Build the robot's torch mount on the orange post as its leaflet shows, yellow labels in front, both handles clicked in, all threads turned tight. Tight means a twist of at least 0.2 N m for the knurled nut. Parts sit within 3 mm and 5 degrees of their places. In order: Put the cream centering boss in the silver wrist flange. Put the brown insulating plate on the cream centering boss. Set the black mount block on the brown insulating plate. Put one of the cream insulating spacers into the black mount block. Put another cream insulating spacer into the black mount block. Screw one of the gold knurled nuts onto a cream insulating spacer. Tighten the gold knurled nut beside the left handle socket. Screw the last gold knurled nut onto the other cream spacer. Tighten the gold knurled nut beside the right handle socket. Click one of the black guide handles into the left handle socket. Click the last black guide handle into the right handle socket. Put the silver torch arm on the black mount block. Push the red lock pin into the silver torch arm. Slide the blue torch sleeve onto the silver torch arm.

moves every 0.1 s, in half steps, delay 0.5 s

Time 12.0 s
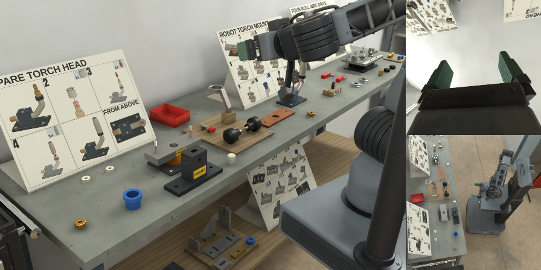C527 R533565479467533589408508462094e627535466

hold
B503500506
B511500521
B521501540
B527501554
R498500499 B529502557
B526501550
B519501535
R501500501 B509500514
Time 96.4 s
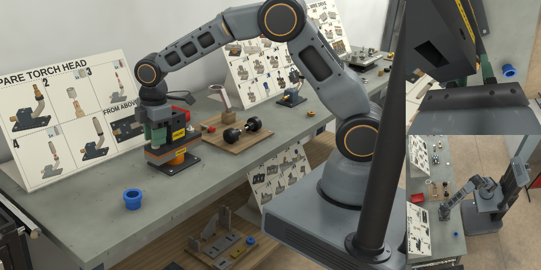C527 R469635500500600500573500431030e543548480

R500500500501388499500
R500500500501388499500
R500498500500388500500
R500500500500386500500
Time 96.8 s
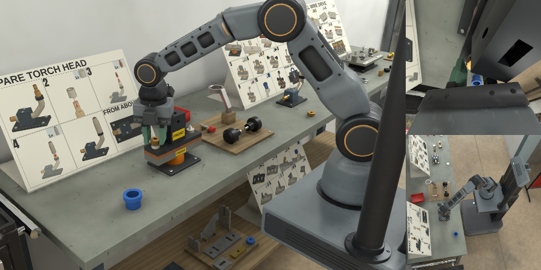C527 R469635500500600500600500497030e543548480

R501500501500386500500
R500500500501388499500
R500498500501388499500
R500500500501388499500
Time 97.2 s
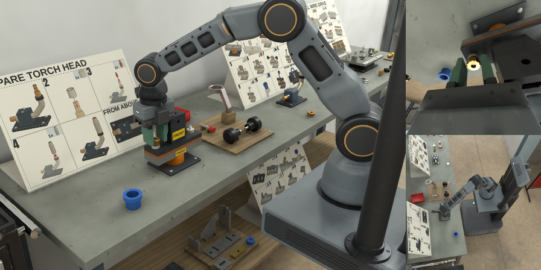C527 R469634500500600500563500578030e543548480

R500500500500388500500
R500500500500388500500
R500500500500388500500
R500500500500388500500
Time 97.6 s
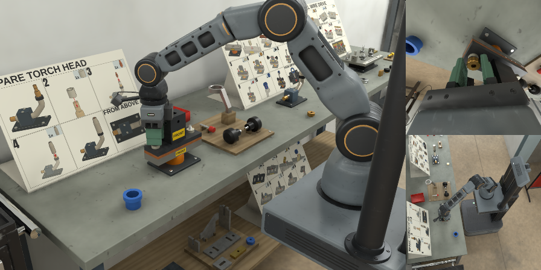C527 R469634500500600500495500600030e543548480

R500498500501388499500
R501498501501386499500
R500500500500386500500
R500500500500388500500
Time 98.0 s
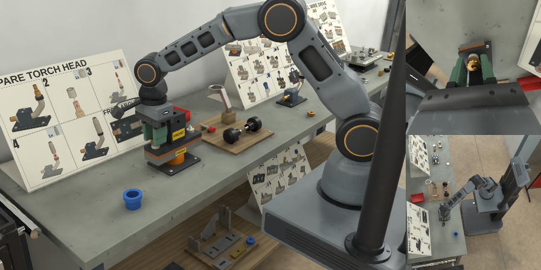C527 R469634500500600500417500556030e543548480

R500500500500388500500
R500500500500396500487
R500500500500434500500
R500500500500474500500
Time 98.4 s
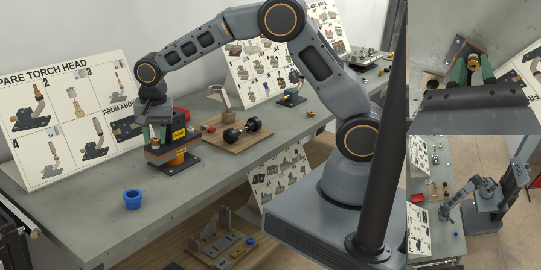C527 R469634500500600500401500486030e543548480

hold
hold
hold
hold
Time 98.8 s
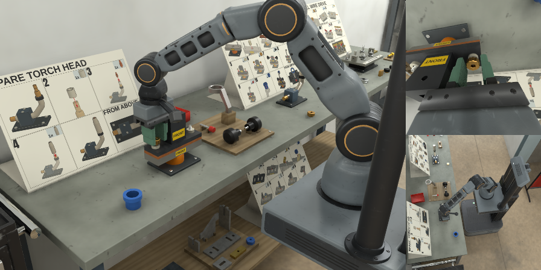C527 R469634500500600500446500416030e543548480

hold
R500500500500546500500
R500500500500592500500
R500500500500612500500
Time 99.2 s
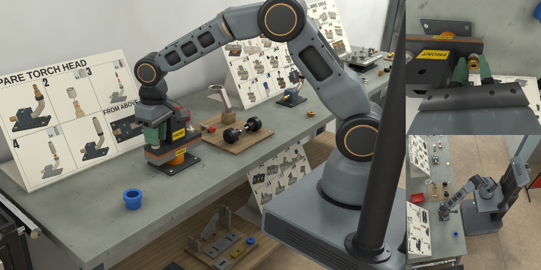C527 R469634500500600500451500413024e543548480

R500500500500612500500
R500500500499612501500
R500500500500612503500
R500500500500614500500
R500500500500614500500
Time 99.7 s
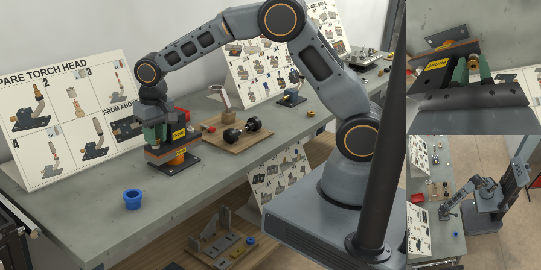C527 R469634500500600500413500450024e543548480

R500500500499612501500
R500500500499612501500
R500500500500612500500
R500500500500612500500
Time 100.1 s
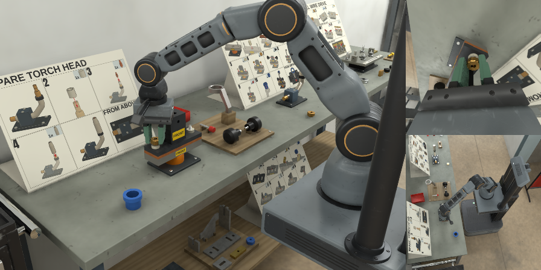C527 R469634500500600500402500519024e543548480

R500500500500614500500
R500500500499614501500
R501500499499612501500
R501500499499612501500
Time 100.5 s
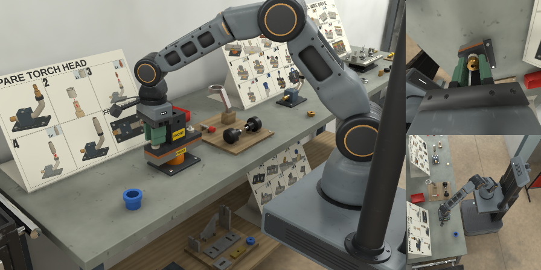C527 R469634500500600500448500585024e543548480

R501500499499612501500
R501500499499612501500
R501500499499614501500
R501500499499614501500
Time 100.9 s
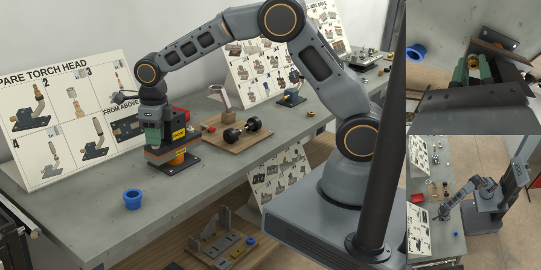C527 R469634500500600500538500593024e543548480

R500500497499612501500
R499500499499612501500
R499500499499612501500
R499500499499612501500
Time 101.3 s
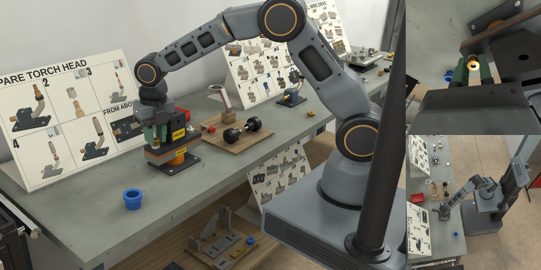C527 R469634500500600500589500545024e543548480

R499500499499612501500
R499500499499614501500
R499500499499614501500
R499500499500606503510
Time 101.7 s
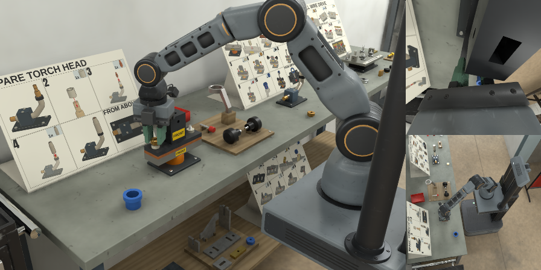C527 R469634500500600500593500464024e543548480

R499500499500566503507
R499500499500518500500
R499500499500460500500
R500500500500414500500
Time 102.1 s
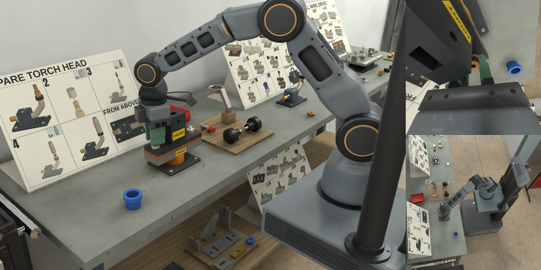C527 R469635500501600500527500404024e543548480

R501498501500394500500
R501498501500390500500
R500500500500390500500
R500500500501390499500
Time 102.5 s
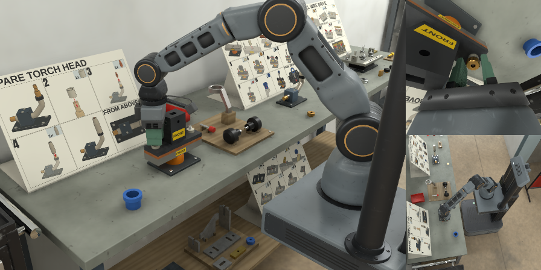C527 R469635500500600500502500400033e543548480

R500500500501390499500
R500500500500390500500
R500500500500392500500
R500500500500392500500
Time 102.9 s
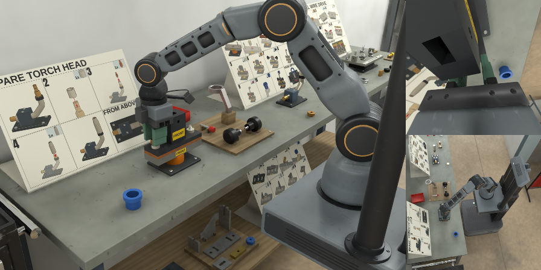C527 R469634500500600500571500430031e543548480

R500500500501390499500
R500498500501390499500
R500498500500390500500
R500500500500392500500
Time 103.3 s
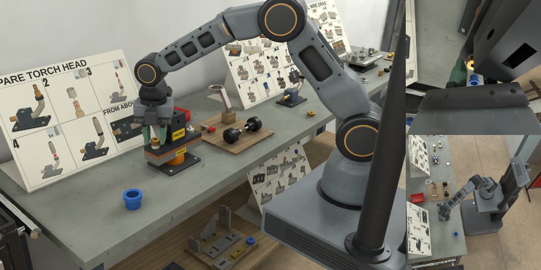C527 R469634500500600500599500512031e543548480

R501500501501392499500
R500500500501390499500
R500500500500390500500
R500500500500390500500
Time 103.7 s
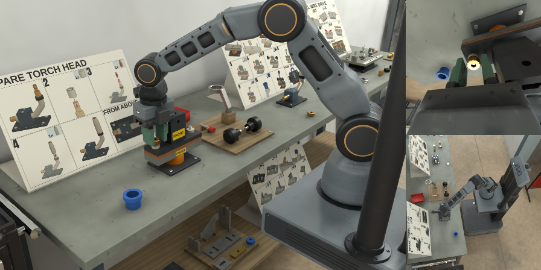C527 R469634500500600500560500580031e543548480

R500500500501390499500
R500498500501390499500
R500500500500392500500
R500500500500392500500
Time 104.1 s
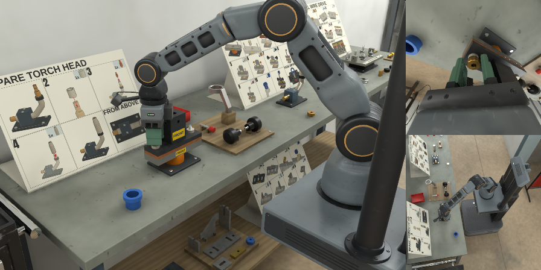C527 R469634500500600500484500599031e543548480

R500500500501390499500
R500500500501390499500
R500500500500390500500
R501500501500392500500
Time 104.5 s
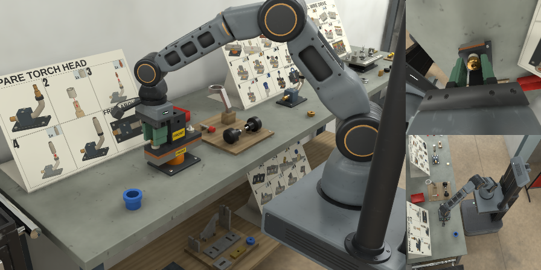C527 R469634500500600500418500557031e543548480

R501498501500392500500
R500498500500398500486
R500500500500434500500
R500500500
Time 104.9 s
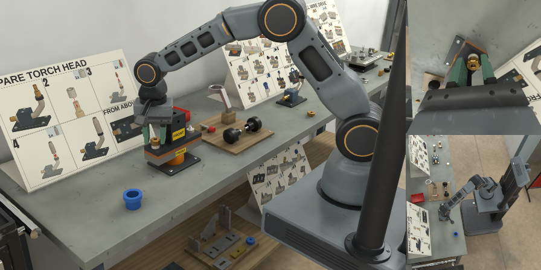C527 R469634500500600500401500490031e543548480

R500500500500496500500
hold
hold
hold
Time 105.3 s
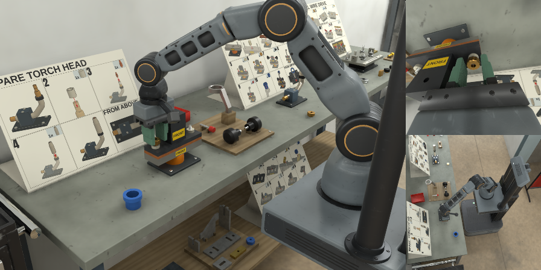C527 R469634500500600500436500423029e543548480

hold
R500500500500544500490
R500500500500586500500
R500500500500602500500
R500500500500604500500
R500500500499604501500
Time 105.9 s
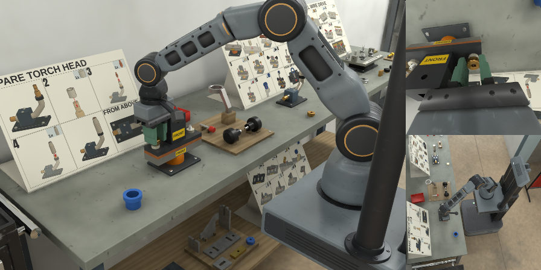C527 R469634500500600500438500422024e543548480

R500500500499604501500
R500500500500604500500
R500500500500602500500
R500500500500584500500
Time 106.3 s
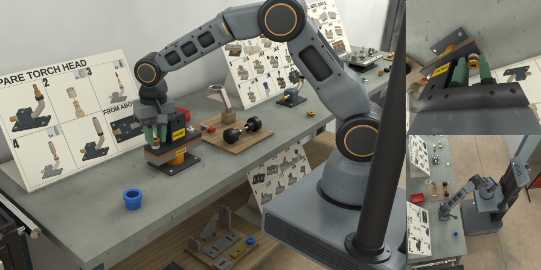C527 R469634500500600500408500461024e543548480

R500500500500566500500
R500500500500558500500
R500500500500556500500
R500500500499556501500
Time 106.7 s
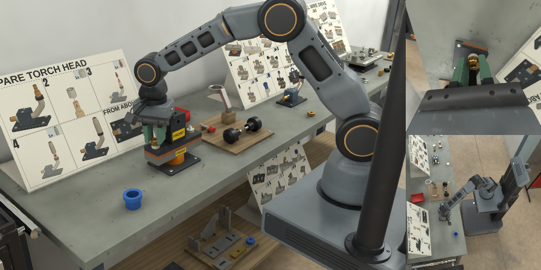C527 R469634500500600500410500544024e543548480

R500500500499556501500
R500500500500556500500
R500500500500554500500
R500500500500554500500
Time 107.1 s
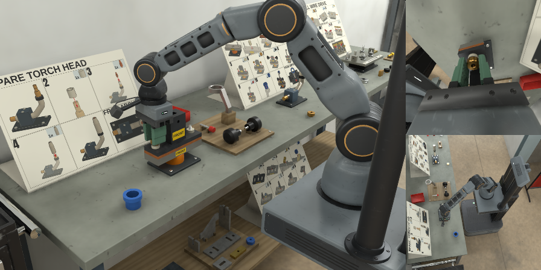C527 R469634500501600500442500582024e543548480

R501500499500556500500
R501500499500558500500
R501500499500554500500
R500500500500542500500
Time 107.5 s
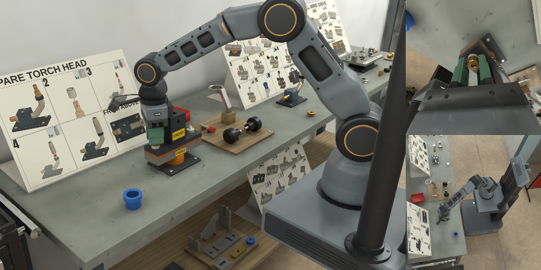C527 R469634500500600500479500598024e543548480

R500500500500486500500
hold
hold
hold
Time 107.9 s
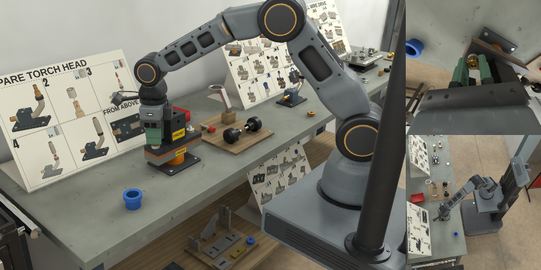C527 R469634500500600500519500598024e543548480

hold
R500500500500508500500
R500500500500518500500
R500500500500516500500
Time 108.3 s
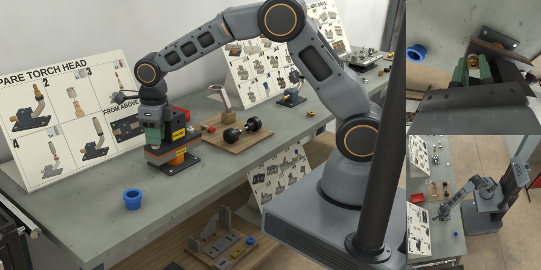C527 R469634500500600500518500598024e543548480

hold
hold
hold
hold
R500500500500504500510
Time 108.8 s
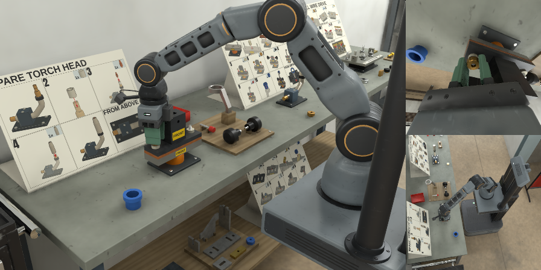C527 R469634500500600500523500597024e543548480

R500500500500504500507
hold
R500500500500502500500
hold
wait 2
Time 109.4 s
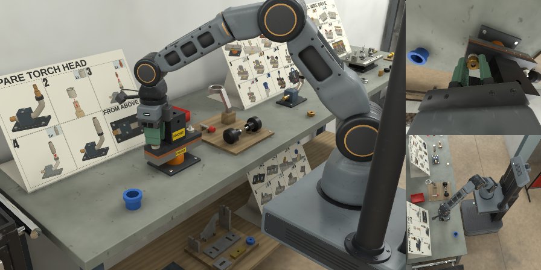C527 R469634500500600500526500597024e543548480

hold
R500478500
R499454496500498500508
R493430484
R489422474
R509424486
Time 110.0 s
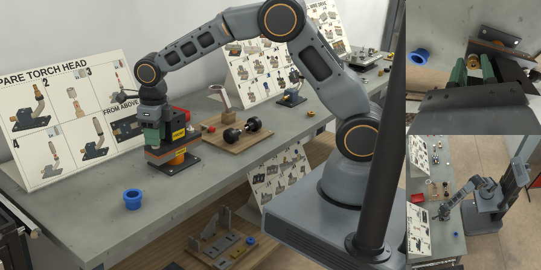C527 R469634500500600500527500596031e543548480

R538438507
R566462536
R581486555
R588498565
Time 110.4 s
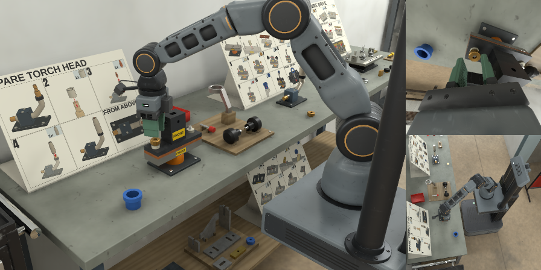C527 R468624498500600500526500597031e546546478

R591498567500502500500
R593498566499508499500
R591498565499516499500
R591498565497524497500
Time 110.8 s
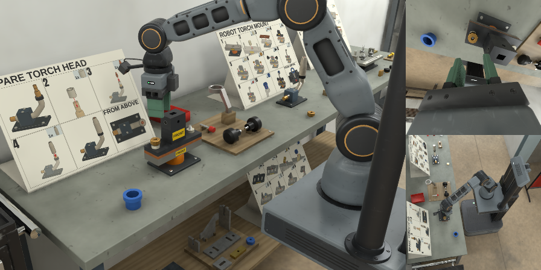C527 R475613500500600500526500597039e554541477

R593498566497528497500
R591500567497528497500
R591500567499528496500
R591500567499530496500
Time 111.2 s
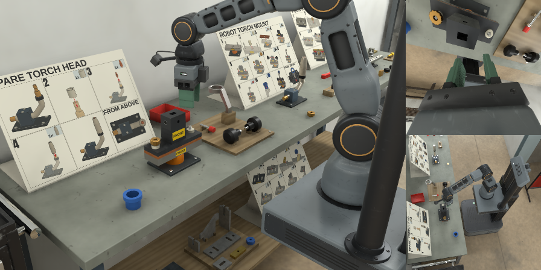C527 R494612514500600499528501596039e566536479

R593502566500532497500
R591504567501532499500
R590508569501532499500
R588514570500532497500
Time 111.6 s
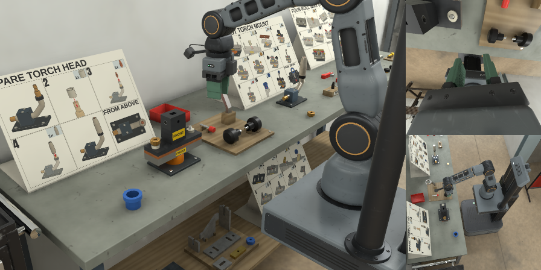C527 R513612528500600497545502589039e575533479

R588516570500532497500
R587520569501534496500
R587522569503534497500
R586526570501532499500
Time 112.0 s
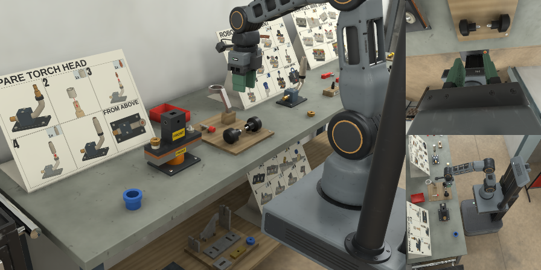C527 R532612542501600496564502577039e580533481

R584530572501532499500
R581536572501532499500
R581538572503532497500
R581538572504530499500
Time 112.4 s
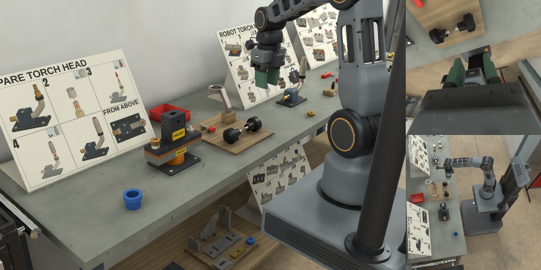C527 R553616558501600496582501557039e582534489

R581540572506528500500
R581540572506528500500
R577542570504526501500
R567546560503520500500
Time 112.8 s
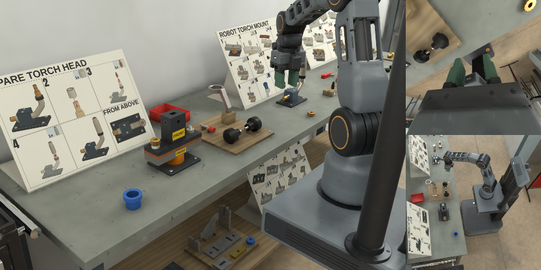C527 R568621571501600496592501539039e584537497

R553548549503512500500
R532544530
R513538513501502499500
R503522503
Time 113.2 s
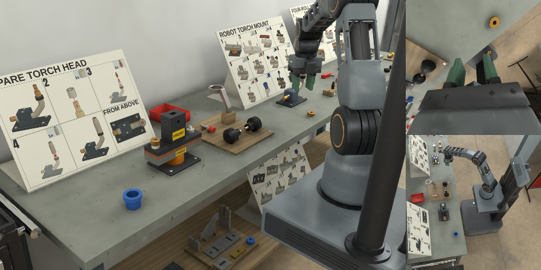C527 R585629586500600498598500519039e589544510

hold
hold
R499500501
hold
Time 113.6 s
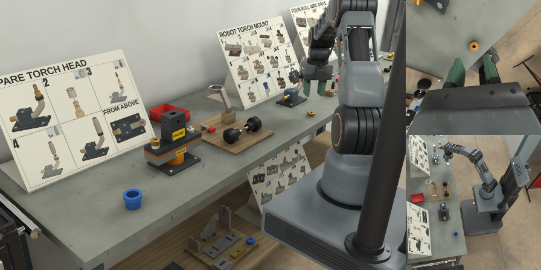C527 R596639596499600499600501509039e594552520

hold
hold
R500518497
R499536496500502500500
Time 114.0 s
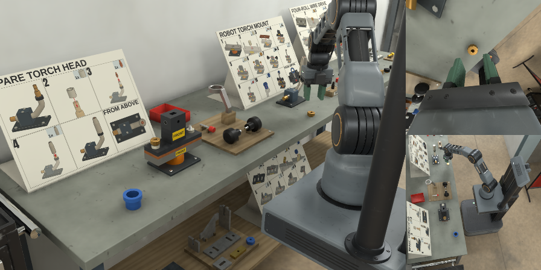C527 R597641596500600500600500509039e594553521

R499550496
R497554497
R499546499
R499532499
R500516500501500501500
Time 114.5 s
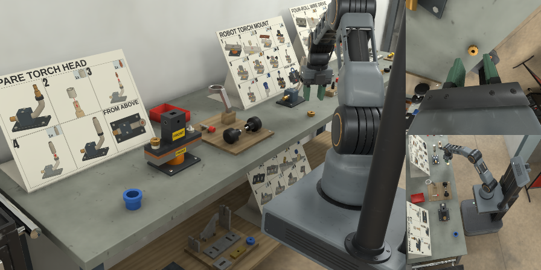C527 R597644596500600500600500509039e594554522

hold
hold
R500500500500500500461
hold
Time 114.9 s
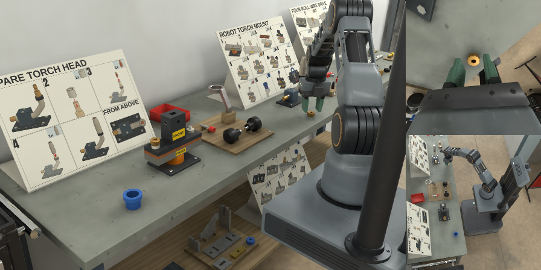C527 R596653596500600500600500508039e594557525

hold
hold
hold
hold
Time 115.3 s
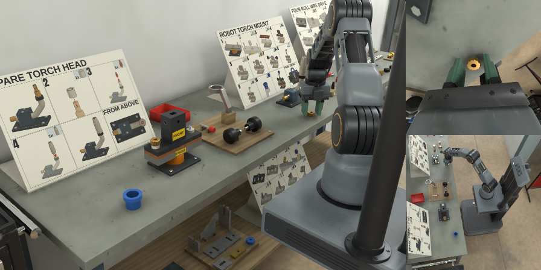C527 R596655596500600500600500508039e594558526

hold
hold
R497478503500498500500
R489458503500494500500
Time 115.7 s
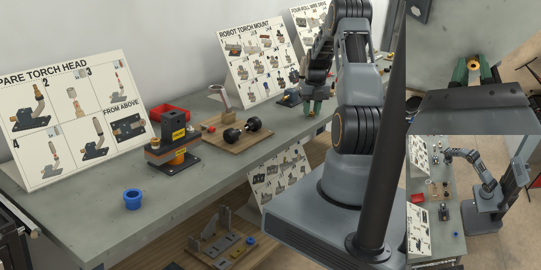C527 R596655596500600500600500508025e594558526

R469444488500482500500
R448440470500468500500
R434438456499458499500
R428438453499452499500
R426440450500450500500
R424442448499448501500
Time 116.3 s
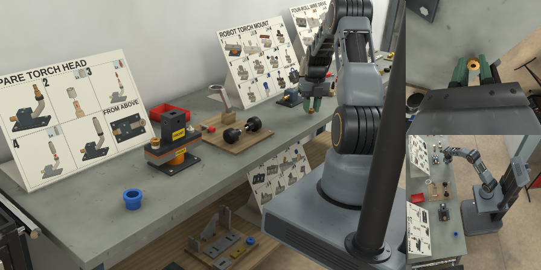C527 R595651596500600500600500510025e593556524

R421446445497446500500
R417454444499444499500
R413464443500442500500
R411472441499440501500
